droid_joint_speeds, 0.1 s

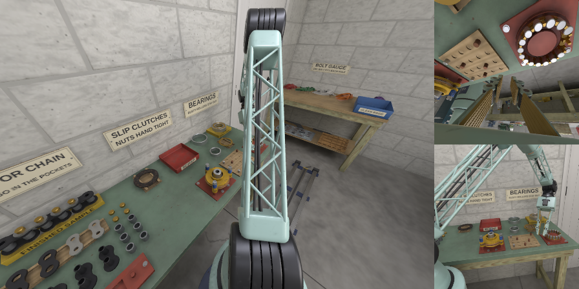R joints 56 46 92 -14 79 -13, 329 -576 88, -53 36 -77, -57 -82 1, 25. Torso joints 27. Base. Camera 36 144 670, 51 -60 -61, -76 -65 0

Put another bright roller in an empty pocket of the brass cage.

[-0.23, -0.23, 0.56, -0.06, -0.34, 0.06, 0.86, 0.000, 0.000, 0.000, 0.00]
